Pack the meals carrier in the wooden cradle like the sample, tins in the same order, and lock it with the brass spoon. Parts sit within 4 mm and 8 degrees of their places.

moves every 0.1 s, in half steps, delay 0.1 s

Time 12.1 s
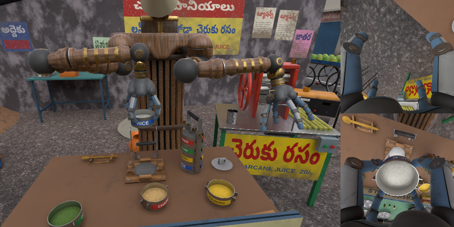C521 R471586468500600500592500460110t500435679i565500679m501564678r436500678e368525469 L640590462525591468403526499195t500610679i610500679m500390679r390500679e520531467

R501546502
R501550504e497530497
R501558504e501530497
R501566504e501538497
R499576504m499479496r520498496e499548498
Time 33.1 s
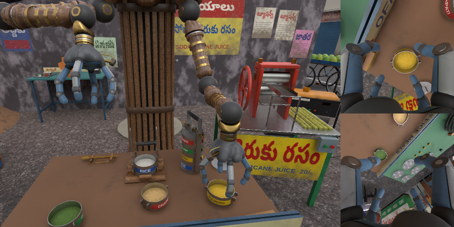C521 R432546413506591460507460409129t500426679i574500679m500574679r426500679e332478481 L558630411500600492400500505128t500574679i574500679m500426679r426500679e557561521

L506514521504500501500e530490502
L505516526504500501500e529492502
L508518527504498501500e527492503
L507518525504498501500e526492501
L505516526504500501500e523492500
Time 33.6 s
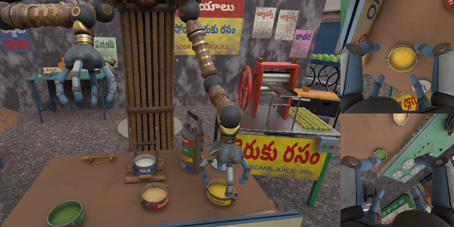C521 R432546413506591460507460409129t500426679i574500679m500574679r426500679e332478481 L559636417500600496400501504128t500574679i574500679m500426679r426500679e564560524

L506514523504500501500e519494499
L505512519504498501500e516494498
L502510518e511494496
L504506516503500501500e509494497
L502504510e506494494
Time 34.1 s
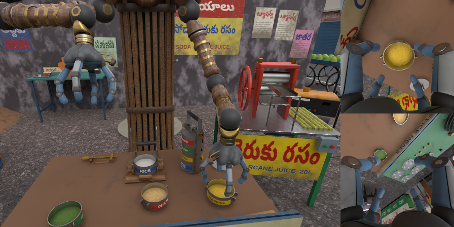C521 R432546413506591460507460409129t500426679i574500679m500574679r426500679e332478481 L560639422500600500400500503128t500574679i574500679m500426679r426500679e568559527

hold
hold
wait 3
L499498504
hold
L499498503
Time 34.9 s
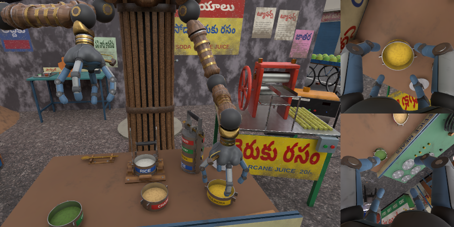C521 R432546413506591460507460409129t500426679i574500679m500574679r426500679e332478481 L560639422500600500400500503128t500574679i574500679m500426679r426500679e568559527

hold
hold
L501516504
L499536504
L499546504
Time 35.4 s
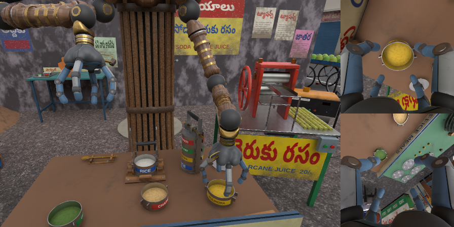C521 R432546413506591460507460409129t500426679i574500679m500574679r426500679e332478481 L560642422500600500400500503128t500574679i574500679m500426679r426500679e568560526

L499546503500500500500
L499542503
L501534504
L501518504
hold
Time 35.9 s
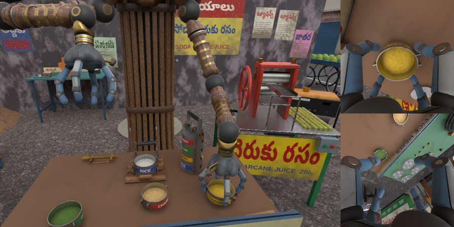C521 R432546413506591460507460409129t500426679i574500679m500574679r426500679e332478481 L560654423500600501400500503128t500574679i574500679m500426679r426500679e566559525

L501498502
hold
Lt500498500i497500500m500503500r503500500
Lt500495500i495500500m500505500r505500500
hold
Lt500495500i495500500m500505500r505500500
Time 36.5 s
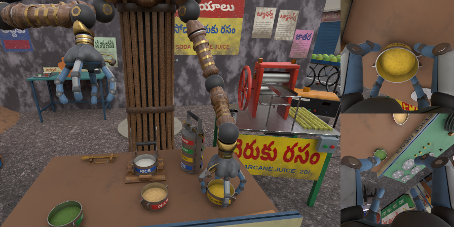C521 R432546413506591460507460409129t500426679i574500679m500574679r426500679e332478481 L560654423500600500400500503122t500571679i571500679m500429679r429500679e566559525

Lt500495500i495500500m500505500r505500500
Lt500495500i495500500m500505500r505500500
Lt500495500i495500500m500505500r505500500
Lt500500499i499500500m500501500r501500500
Lt500494499i492500499m500508499r508500499
Lt500488498i483500497m500517497r516500497
L501496504t500483497i477500495m500523495r523500495
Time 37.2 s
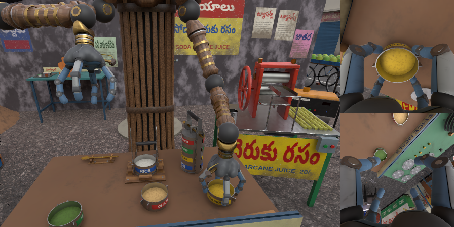C521 R432546413506591460507460409129t500426679i574500679m500574679r426500679e332478481 L560654423500600500400500503111t500565679i565500679m500435679r435500679e566559525

L501480504
L500458500e511494496
L495438493e516488490
L491424488500502500500e513486483
L486412484500508500500e513482476
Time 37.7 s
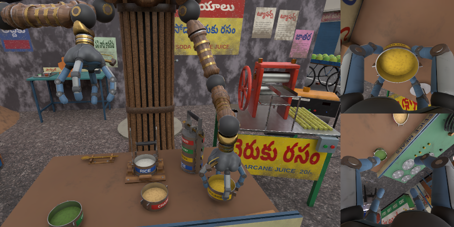C521 R433546413506591460507460409129t500426679i574500679m500574679r426500679e332478481 L559642421500600500400500504109t500565679i565500679m500436679r436500679e568559525

L483406483500516500500e517478470
L482410485502528499500e521476469
L479420489503538501500e521474469
L479422490501542502500e521474471
L478424493500544500500e519472472
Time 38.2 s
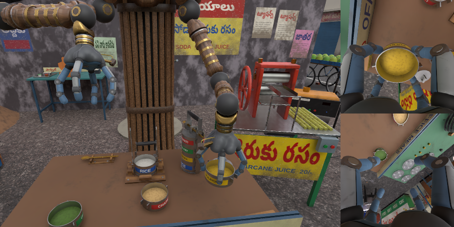C521 R432546413506591460507460409129t500426679i574500679m500574679r426500679e332478481 L553619417500600500405500532109t500565679i565500679m500436679r436500679e573554520

L475424496500544500500e519472472
L470426500501542502500e517472470
L467428503503542501500e515472471
L463428505500542500500e514472469
L460432508500542500500
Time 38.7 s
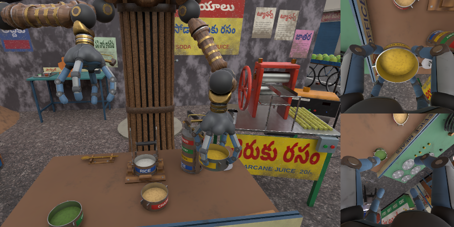C521 R432546413506591460507460409129t500426679i574500679m500574679r426500679e332478481 L544599416500600500427501568109t500565679i565500679m500436679r436500679e578548514

L458434513501542502500
L453438517501542502500e513470472
L450442520500542500500e530454466
L448448525502542499500e540442464
L447452530503542501500e539436462
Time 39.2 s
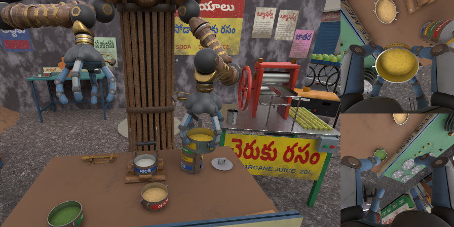C521 R432546413506591460507460409129t500426679i574500679m500574679r426500679e331478481 L531583421501600499460501592109t500565679i565500679m500436679r436500679e584538508

L442458534501542502500e538434463
L439464537501542502500e533432462
L439470542503542501500e526430461
L439476543503542501500e522428460
L437482544501542502500e512438464
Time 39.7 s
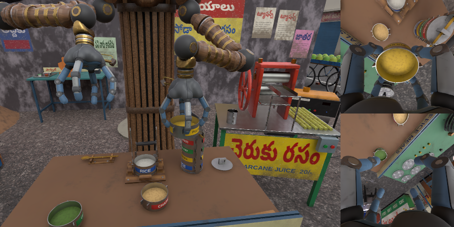C521 R432546413506591460507460409129t500426679i574500679m500574679r426500679e332478481 L514575432501600500501500600109t500565679i565500679m500436679r436500679e593520498

L438486546501542504500e495462470
L439490548503544503500e483484476
L437496550503544501500e477494478
L439500550500542500500e475498479
L440502552500542500500e475498479
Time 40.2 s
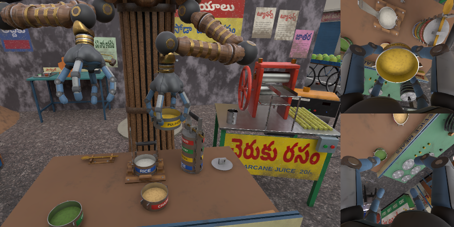C521 R432546413506591460507460409129t500426679i574500679m500574679r426500679e332478481 L497574445501600500542500591109t500565679i565500679m500436679r436500679e589515491

L442504551501542502500e474498480
L443508553501542502500e471498479
L444512552501542502500e469500479
L444514552500540500500e467502480
L445516554500530500500e462506482
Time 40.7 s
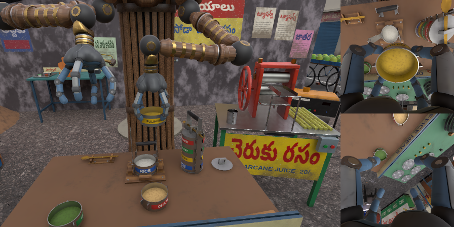C521 R432546413506591460507460409129t500426679i574500679m500574679r426500679e332478481 L481577459501600500574500567109t500565679i565500679m500436679r436500679e581514486

L447518553501518502500e461514487
L457516545501508502500e467516491
L472512534
L487504517
L498498507
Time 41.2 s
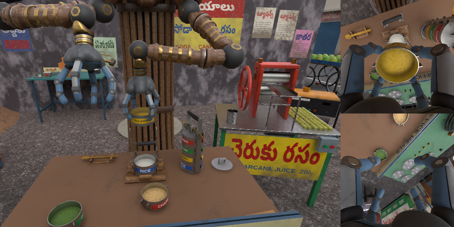C521 R432546413506591460507460409129t500426679i574500679m500574679r426500679e332478480 L470582469500600500580500560109t500565679i565500679m500436679r436500679e573518484

hold
hold
hold
hold
L503512503
L505530502
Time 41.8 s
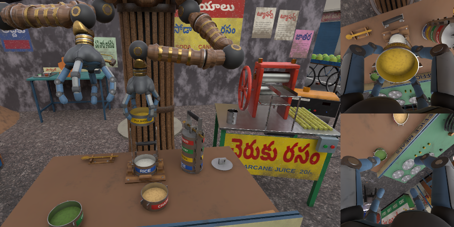C521 R432546413506591460507460409129t500426679i574500679m500574679r426500679e332478481 L470582469500600500580500560109t500565679i565500679m500436679r436500679e573519484

L505542502t500485497r521501496
L503546503
L501546504
L503548503e495512508
L501556504500500500500e495514508
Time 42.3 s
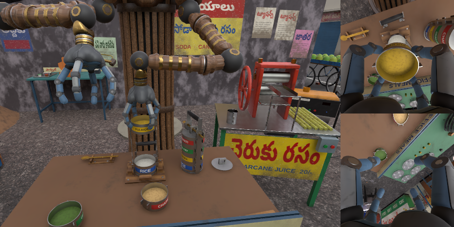C521 R432546413506591460507460409129t500426679i574500679m500574679r426500679e332478480 L471595469500600500580500560109t500565679i565500679m500436679r436500679e573524488

L501564504
L501574504
L503582501
L503586503e487528516
L501584504e484526514
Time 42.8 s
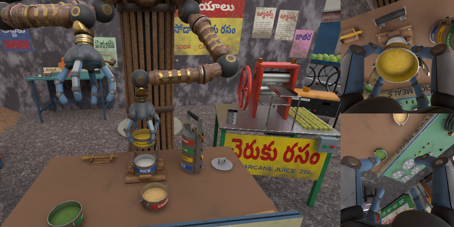C521 R432546413506591460507460409129t500426679i574500679m500574679r426500679e332478480 L471617469500600501580499560109t500565679i565500679m500436679r436500679e571532493

L501576504e484526514
L501566504e486524514
L501546504e488516509
L501528504
L503516501
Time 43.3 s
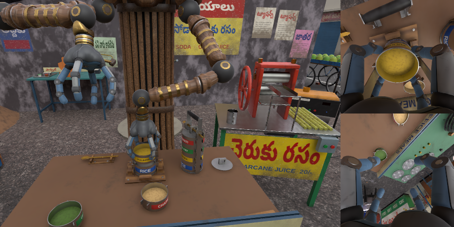C521 R432546413506591460507460409129t500426679i574500679m500574679r426500679e332478480 L471635469500600500580499560109t500565679i565500679m500436679r436500679e567537496

L503512501
hold
L501498504
hold
hold
L501502502t500492499i489500499m500511499r511501499
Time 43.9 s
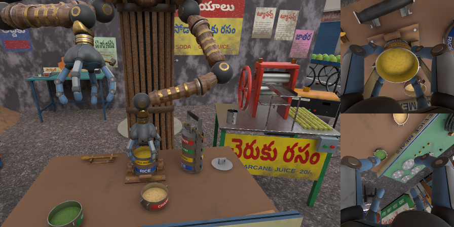C521 R432546413506591460507460409129t500426679i574500679m500574679r426500679e332478480 L471638469500600500580500560111t500565679i565500679m500435679r435500679e567538497

Lt500499500i499500500m500500501r501500500
Lt500501500i501500500m500499500r499500500
Lt500502500i501500500m500499500r499500500
L503500503t500502500i502500500m500498500r498500500
L501494504t500503500i502500500m500498500r497500500
L501476504t500507500i508500500m500492500r492500500
L503456501i507500500r493500500
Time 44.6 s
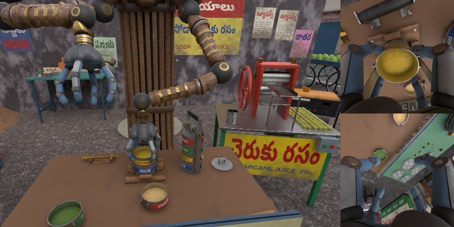C521 R432546413506591460507460409129t500426679i574500679m500574679r426500679e332478480 L471636469500600500580500560119t500570679i569500679m500431679r430500679e567538496

L503434501
L501414502m500498500e513468478
L501400502e514460474
L503392501e514460474
L503388501e509460473
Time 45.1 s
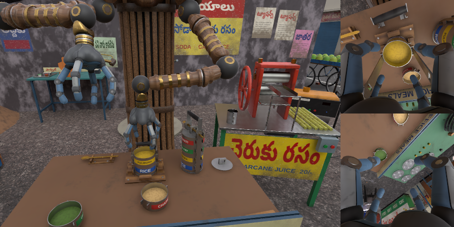C521 R432546413506591460507460409129t500426679i574500679m500574679r426500679e332478480 L471612469500600500580500560129t500574679i574500679m500426679r426500679e572529491

L504388501e509458473
L516390498499504498500e517454477
L534396494497508499500e530450483
L560408489487516500500e561444499
L584422484478526504500e591442522
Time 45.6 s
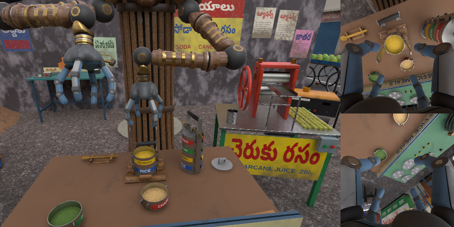C521 R432546413506591460507460409129t500426679i574500679m500574679r426500679e332478480 L478583467500600495584503555129t500574679i574500679m500426679r426500679e581516487

L596438484470530505500e610442545
L599448485465528504500e614444561
L601454486470528498500e604438564
R499502503 L604458488479528490500e595428561
R492518495 L608462486488526485500e580418556
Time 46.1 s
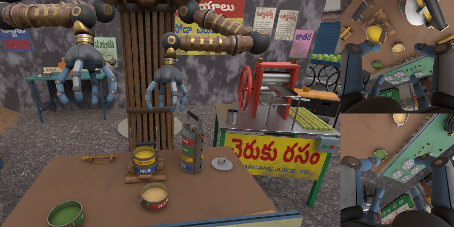C521 R433546413506591460507460409129t500426679i574500679m500574679r426500679e331478481 L505568461494595469595515526129t500574679i574500679m500426679r426500679e611499503

R482542485503500501500 L608468488495526481500
R472566476509500501500 L610476492497526480500
R466586470511500502500e507536502 L612482498499526479500
R463598469513500502500e512536498 L615492505501526478500
R463600469513500502500e519538493 L616500513501526480500
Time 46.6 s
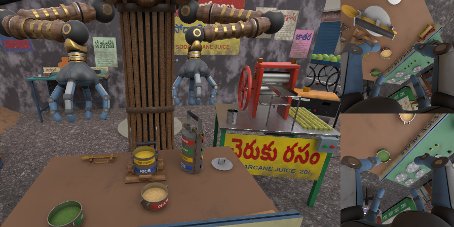C521 R425566406505595468507468406129t500426679i574500679m500574679r426500679e332486482 L537563458503594466600497500129t500574679i574500679m500426679r426500679e629476521

R463602469514500503500e523544492 L611514524501526480500
R463602469514500503500e529544487 L602528535503526480500
R463604469516500503500e533544486 L588546549504526482500
R464604471516500503500e539546484 L574560558506526483500
R466606472513500502500e546546479 L554570567509526484500
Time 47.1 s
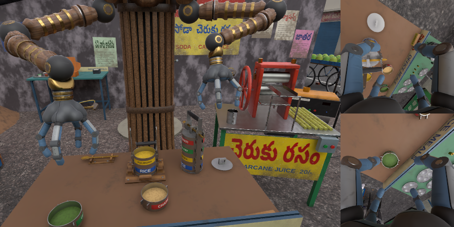C521 R414596398503599484508483402129t500426679i574500679m500574679r426500679e340498479 L564573469511594467594480473129t500574679i574500679m500426679r426500679e638465541

R468606471513500502500e550546480 L536578574510526486500
R470606475514500503500e560550478 L517582577507526485500
R473608478512502504500e568552477 L505584579503526486500
R479606482511502502500e575552477 L494580577502520489500
R484598487510500503500e578552480 L488574572502514493500
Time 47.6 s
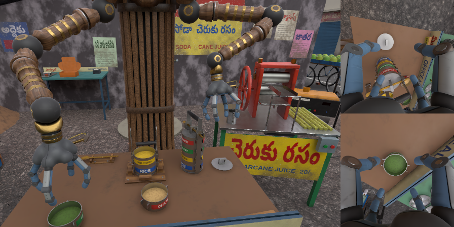C521 R407627391501600498508498400129t500426679i574500679m500574679r426500679e356512473 L569596489515594469582470451129t500574679i574500679m500426679r426500679e639476548

R490576491e562542488 L487558558501508496500
R495550498e540530494 L491538539499502498500
R496524501498500501500 L495518521
hold
L496498501
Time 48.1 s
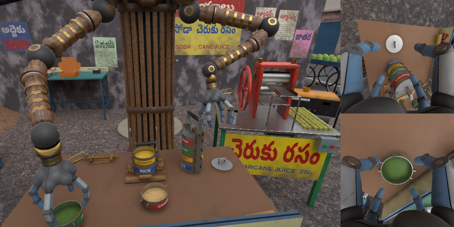C521 R405639390500600500508500400129t500426679i574500679m500574679r426500679e364518472 L568605498516593468579468448129t500574679i574500679m500426679r426500679e639485552

hold
hold
hold
R497498503
R494496502
hold
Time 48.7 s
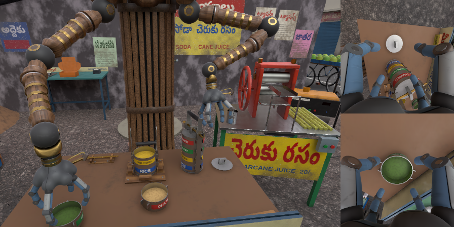C521 R405639390500600500508500400129t500426679i574500679m500574679r426500679e364518472 L567605498516593468579469448129t500574679i574500679m500426679r426500679e639485552

hold
R499500503
hold
R499504503
R499520503
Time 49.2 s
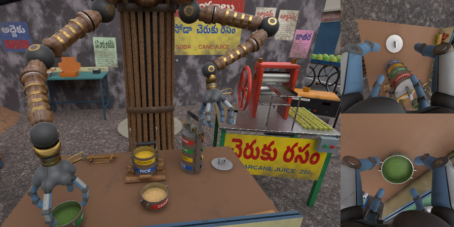C521 R405639390500600500508500400129t500426679i574500679m500574679r426500679e364519472 L567605498516593468579469448129t500574679i574500679m500426679r426500679e639485552

R499536503
R501544502500500500500
R501546502
R499542503
R499532504
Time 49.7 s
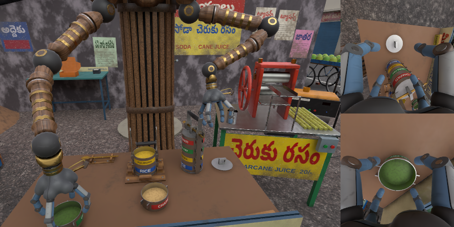C521 R405650390500600501508501400129t500426679i574500679m500574679r426500679e373525473 L567605498516593468579469448129t500574679i574500679m500426679r426500679e639485552

R499516503
hold
hold
Rt500502500i499500500m500499500r501500500
Rt500505500i495500500m500495500r505500500
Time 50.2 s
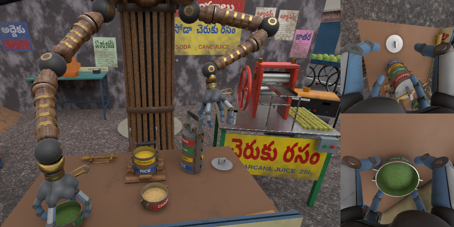C521 R405654390500600500508500400129t500426679i574500679m500574679r426500679e375527473 L567605498516593468579469448129t500574679i574500679m500426679r426500679e639485552

Rt500505500
Rt500505500i495500500m500495500r505500500
Rt500505500i495500500m500495500r505500500
Rt500505500i495500500m500495500r505500500
Rt500505500i495500500m500495500r505500500
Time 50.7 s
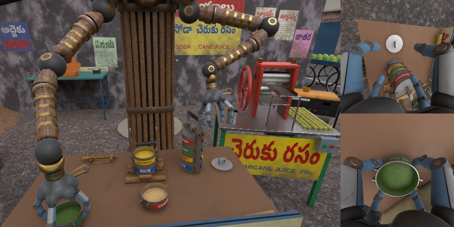C521 R405654390500600500508500400114t500434679i567500679m500567679r433500679e375527473 L567605498516593468579469448129t500574679i574500679m500426679r426500679e639485552

Rt500499500i499500500m500495500r505500500
Rt500502500i497500500m500497500r503500500
Rt500508499i488500498m500489498r510500499
Rt500514498i480500497m500481497r518500497
Rt500516497i477500495m500477495r522500495
hold
R499484503e497488492
R499464503r521500496
R501444504
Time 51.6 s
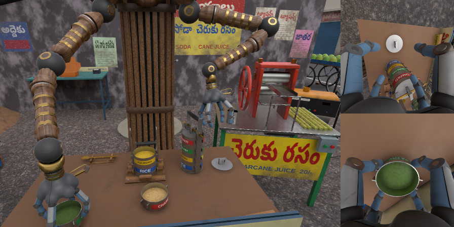C521 R405651390500600500508500400110t500436679i565500679m500565679r436500679e372524472 L567605498516593468579469448129t500574679i574500679m500426679r426500679e639485552

R506428511
R515416522500496500500e451460499
R523410534502490499500e449454500
R533410543502482499500e453456500
R539414550502476499500e461458499
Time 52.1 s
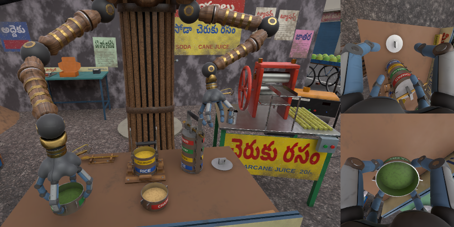C521 R410629396500600499516500401110t500436679i565500679m500565679r436500679e356513474 L567605498516593468579469448129t500574679i574500679m500426679r426500679e639485552

R543418554502472499500e470458498
R546422556502472499500e477460496
R547426559502472499500e483462494
R549428563502472499500e485466495
R551432564502472499500e494466489
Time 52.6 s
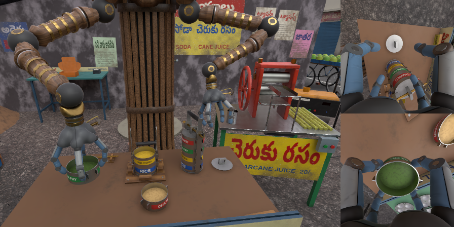C521 R423608412499600499541499409110t500436679i565500679m500565679r436500679e347502475 L567605498516593468579469448129t500574679i574500679m500426679r426500679e639485552

R554434566504470499500e500468487
R554436566502470499500e503468486
R554438567502472499500e507472485
R558442571502472499500e512472481
R558444571502472499500e520474478
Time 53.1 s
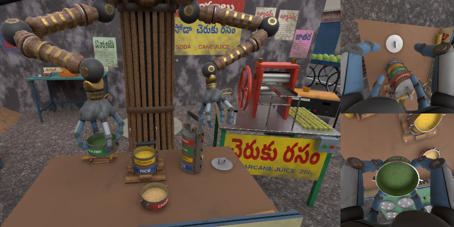C521 R438592430500600499564500423110t500436679i565500679m500565679r436500679e346493471 L567605498516593468579469448129t500574679i574500679m500426679r426500679e639485552

R558446571502472499500e523474477
R558448572502470499500e527478475
R559452574502470499500e533480473
R560456576502472499500e539486473
R560462576502472499500e547492472
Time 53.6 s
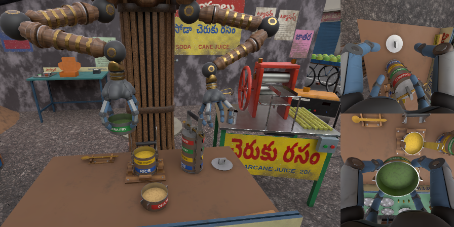C521 R455579450500600500583500444110t500436679i565500679m500565679r436500679e354487465 L567605498516593468579469448129t500574679i574500679m500426679r426500679e639485552

R560470578502472499500e555494469
R557488575502478499500e558504472
R552508568502484499500e556516478
R537522548
R518530525
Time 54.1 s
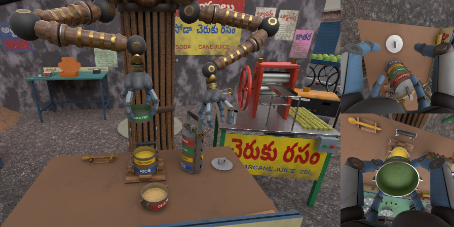C521 R470578468499600500592501460110t500436679i565500679m500565679r436500679e368489458 L568605498516593468579469448129t500574679i574500679m500426679r426500679e639485552

R504524511499500498500 L496498501
hold
hold
hold
R496516501500498500500
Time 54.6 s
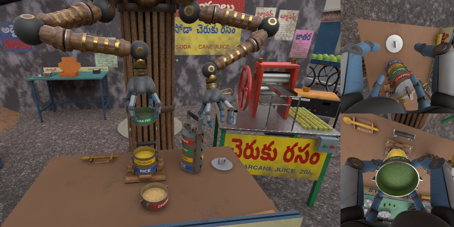C521 R471582469500600500592500460110t500436679i565500679m500565679r436500679e369491458 L567605498516593468579469448129t500574679i574500679m500426679r426500679e639485552

R496536499
R496546501
R496550501e508526505
R498554501500500500500e510526505
R497556503e511530507
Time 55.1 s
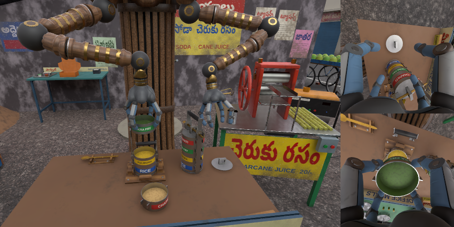C521 R471595468500600501592501461110t500436679i565500679m500565679r436500679e371498460 L567605498516593468579469448129t500574679i574500679m500426679r426500679e639485552

R497568503e510536509
R499580503e513544512
R499586503e514546514
R497582503e514542514
R497560503
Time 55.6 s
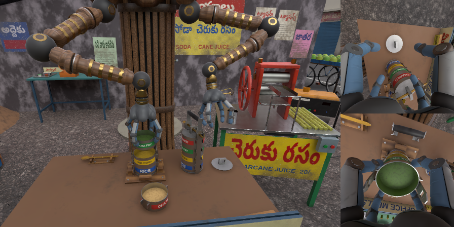C521 R471618468499600501592501461110t500436679i565500679m500565679r436500679e374510463 L567605498516593468579469448129t500574679i574500679m500426679r426500679e639485552

R499536503
R499522503
R496516501
R496508501
hold
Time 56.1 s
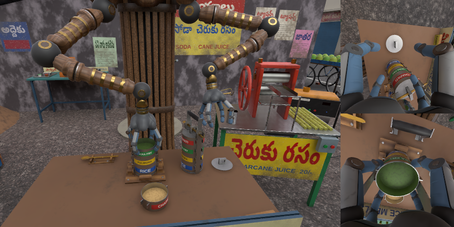C521 R471626468500600500592500461109t500436679i565500679m500565679r436500679e375514465 L567605498516593468579469448129t500574679i574500679m500426679r426500679e639485552

hold
R499500503t500511498i484500497m500484497r516499497
Rt500504499i494500499m500494499r506500499
Rt500499500i501500500m500501500r499500500
Rt500499500i501500500m500501500r499500500
R497498503t500498500i502500500m500502500r498500500
R499494503t500498500i502500500m500502500r498500500
R499478503t500495500i505500500m500505500r494500500
R496456501t500493500i507500500m500507500r493500500
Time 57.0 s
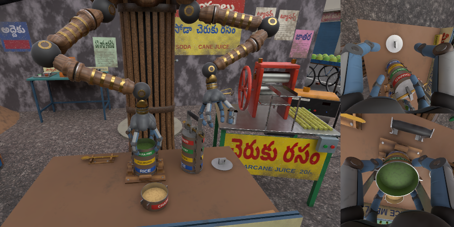C521 R471625469500600500592500461116t500432679i568500679m500568679r432499679e375513465 L567605498516593468579469448129t500574679i574500679m500426679r426500679e639485552

R496432501e490462484
R498414501e491450480
R498400501e489448483
R498392501e489444483
R501388491500496500500e493440481
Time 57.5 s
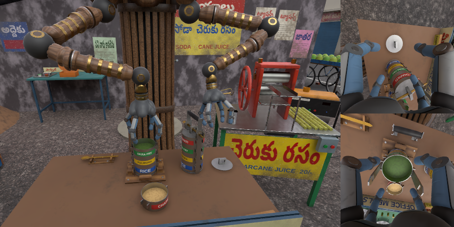C521 R471602468500600500592500461128t500426679i574500679m500574679r426499679e371500460 L567605498516593468579469448129t500574679i574500679m500426679r426500679e639485552

R506392476498490501500e499436479
R515412448495480498500e505434479
R524436419492472495500e508442482
R530468402490470495500e520462484
R533500397490470497500e533484486
